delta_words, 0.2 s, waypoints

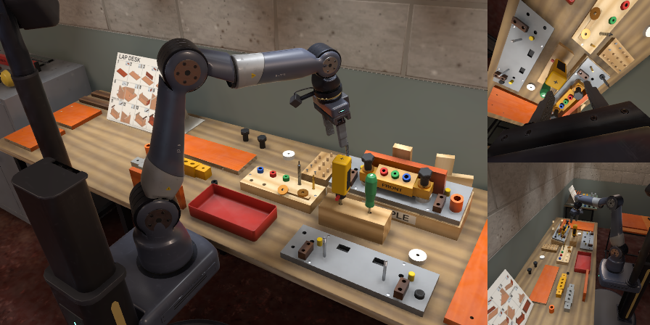R 193 618 1039, 18 98 6, -33 1 94, 60. Base. Camera 899, -5 55 84, 100 9 0

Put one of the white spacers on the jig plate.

R left 40 away 120 cw 11 tipleft 3 B500500500
